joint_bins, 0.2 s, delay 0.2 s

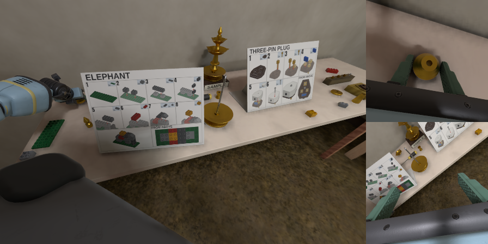R joints 130 59 -43 134 -87 90 66, 413 -197 423, 69 39 -60, 31 -92 -24, 110. L joints 94 77 -84 53 -106 32 35, 517 821 21, 49 47 -73, 70 -71 1, 50. Torso joints 363. Base. Head 26 46. Camera 202 35 485, 63 30 -72, 43 -90 0

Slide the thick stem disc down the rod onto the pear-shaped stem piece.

128 129 128 128 128 128 128 255 132 132 130 133 125 134 128 86 128 128 128 128 128 128
